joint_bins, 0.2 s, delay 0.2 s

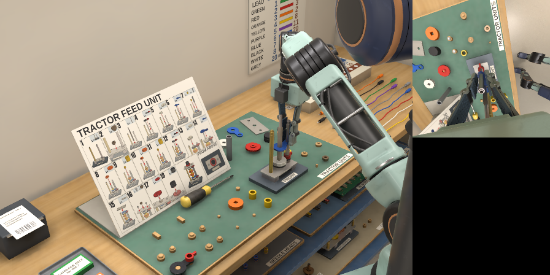R joints -12 58 -41 63 36 72 40, 659 -82 934, 0 1 -100, -91 -40 0, 21. Torso joints 352. Base. Camera -520 593 1748, 81 -29 -52, -36 -93 -4

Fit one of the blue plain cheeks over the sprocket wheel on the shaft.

129 131 130 129 129 125 128 0 128 128 128 128
